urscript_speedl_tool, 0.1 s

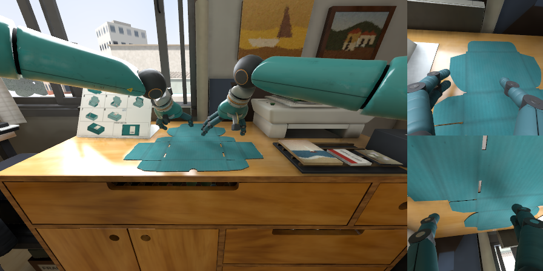R 73 188 483, -14 83 53, -99 -10 -10, 126, tips 0 -75 146, 12 74 147, -12 74 147. L -104 181 540, 11 69 71, 99 -6 -9, 90, tips 0 54 146, 12 -53 147, -12 -53 147. Base. Head 0 23. Camera 231, 0 39 92, 100 0 0

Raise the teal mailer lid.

speedl(in_tool([0.042, 0.005, 0.047, 0.00, 0.00, 0.00]), a=5) # right
rq_move(0) # right
set_thumb([0.000, 0.000, 0.000]) # right
set_index([0.000, 0.000, 0.000]) # right
set_middle([0.000, 0.000, 0.000]) # right
speedl(in_tool([-0.064, 0.018, 0.023, 0.00, 0.00, 0.00]), a=5) # left
rq_move(73) # left
set_thumb([0.000, 0.000, 0.000]) # left
set_index([0.000, 0.000, 0.000]) # left
set_middle([0.000, 0.000, 0.000]) # left
set_base([0.000, 0.000, 0.00])
set_head([0.00, 0.00])
